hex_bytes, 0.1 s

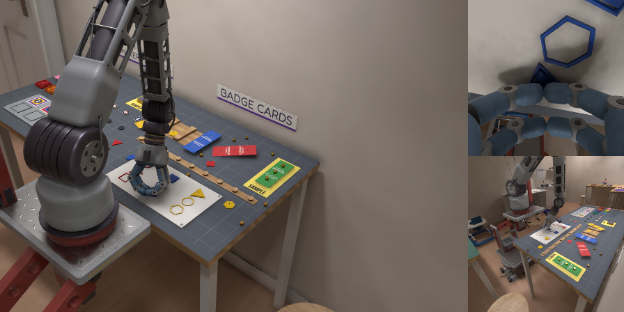R -209 838 967, -10 89 -45, 97 -1 -25, 0, tips 18 -9 130, 18 6 130, -18 8 130, -18 -7 131. Base. Camera 1657, 3 58 81, 100 -5 0

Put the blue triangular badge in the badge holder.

800800800800800800EC78007DE8008008387FF8008297FD8007CA7FD800800800
